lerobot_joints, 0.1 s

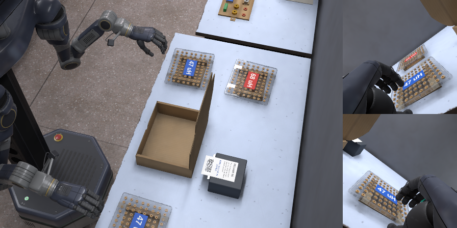R joints 101 24 -65 127 45 -65 -11, 448 -361 92, 53 -3 -85, 85 -4 53, 44, tips 15 17 124, 21 76 125, 4 76 125, -12 77 122, -27 79 109. L joints 102 22 -67 129 43 -66 -10, 447 347 92, 53 1 -85, -85 -3 -53, 44, tips 15 -17 124, 21 -76 125, 4 -76 125, -12 -77 122, -28 -79 109. Torso joints 427. Base. Camera 842 -820 1335, -16 57 -81, 96 27 -1
{"right_j1.pos": 101.4, "right_j2.pos": 23.7, "right_j3.pos": -65.0, "right_j4.pos": 126.9, "right_j5.pos": 44.5, "right_j6.pos": -65.5, "right_j7.pos": -11.4, "right_grip.pos": 46, "right_thumb_x.pos": 14.6, "right_thumb_y.pos": 17.1, "right_thumb_z.pos": 124.3, "right_index_x.pos": 21.0, "right_index_y.pos": 76.0, "right_index_z.pos": 125.2, "right_middle_x.pos": 4.1, "right_middle_y.pos": 76.0, "right_middle_z.pos": 124.8, "right_ring_x.pos": -12.4, "right_ring_y.pos": 77.1, "right_ring_z.pos": 121.7, "right_little_x.pos": -27.1, "right_little_y.pos": 79.2, "right_little_z.pos": 109.2, "left_j1.pos": 101.8, "left_j2.pos": 22.4, "left_j3.pos": -67.1, "left_j4.pos": 128.7, "left_j5.pos": 42.8, "left_j6.pos": -66.0, "left_j7.pos": -10.3, "left_grip.pos": 46, "left_thumb_x.pos": 14.6, "left_thumb_y.pos": -16.8, "left_thumb_z.pos": 124.2, "left_index_x.pos": 21.0, "left_index_y.pos": -75.7, "left_index_z.pos": 125.2, "left_middle_x.pos": 4.1, "left_middle_y.pos": -75.8, "left_middle_z.pos": 124.8, "left_ring_x.pos": -12.4, "left_ring_y.pos": -77.3, "left_ring_z.pos": 121.7, "left_little_x.pos": -27.7, "left_little_y.pos": -79.2, "left_little_z.pos": 109.2, "t1.pos": 426.9, "forward.pos": 0.0, "left.pos": 0.0, "turn_left.pos": 0.0}

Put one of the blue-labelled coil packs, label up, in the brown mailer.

{"right_j1.pos": 106.2, "right_j2.pos": 13.5, "right_j3.pos": -67.0, "right_j4.pos": 125.3, "right_j5.pos": 45.8, "right_j6.pos": -61.3, "right_j7.pos": -23.2, "right_grip.pos": 39, "right_thumb_x.pos": 14.7, "right_thumb_y.pos": 22.1, "right_thumb_z.pos": 124.3, "right_index_x.pos": 21.0, "right_index_y.pos": 71.0, "right_index_z.pos": 125.2, "right_middle_x.pos": 4.1, "right_middle_y.pos": 72.0, "right_middle_z.pos": 124.8, "right_ring_x.pos": -12.4, "right_ring_y.pos": 72.1, "right_ring_z.pos": 121.7, "right_little_x.pos": -27.1, "right_little_y.pos": 75.2, "right_little_z.pos": 109.2, "left_j1.pos": 107.6, "left_j2.pos": 10.3, "left_j3.pos": -69.4, "left_j4.pos": 127.3, "left_j5.pos": 43.1, "left_j6.pos": -62.3, "left_j7.pos": -23.6, "left_grip.pos": 39, "left_thumb_x.pos": 14.6, "left_thumb_y.pos": -21.8, "left_thumb_z.pos": 124.2, "left_index_x.pos": 21.0, "left_index_y.pos": -70.7, "left_index_z.pos": 125.2, "left_middle_x.pos": 4.1, "left_middle_y.pos": -71.8, "left_middle_z.pos": 124.8, "left_ring_x.pos": -12.4, "left_ring_y.pos": -72.3, "left_ring_z.pos": 121.7, "left_little_x.pos": -27.7, "left_little_y.pos": -74.2, "left_little_z.pos": 109.2, "t1.pos": 426.3, "forward.pos": 0.0, "left.pos": 0.0, "turn_left.pos": 0.0}
